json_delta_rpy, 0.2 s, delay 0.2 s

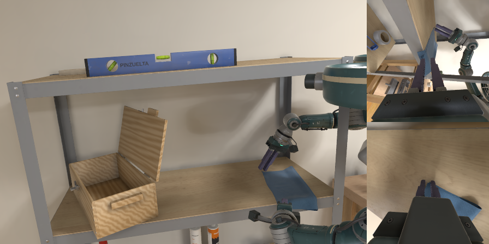R 541 -144 23, 46 15 -88, -55 -73 -41, 14. L 375 103 17, 29 -93 -21, 6 -20 98, 14. Camera 121 933 510, 59 -77 -23, -80 -60 -7

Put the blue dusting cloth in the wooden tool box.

{"right": {"position": {"x": -1.1, "y": -0.9, "z": 5.8}, "rotation": {"roll": 0.4, "pitch": -0.5, "yaw": 0.0}}, "left": {"position": {"x": -0.8, "y": 3.7, "z": 4.4}}}
